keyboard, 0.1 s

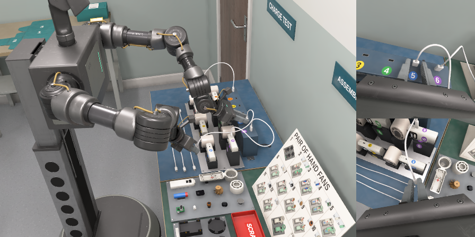R -9 996 1170, 49 82 29, 64 -12 -76, 10. L 212 984 1344, 84 53 10, 12 0 -99, 28. Base. Camera 1105, -4 58 81, 100 8 0

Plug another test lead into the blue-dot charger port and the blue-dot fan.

R> x10 L> a5 r3 s1
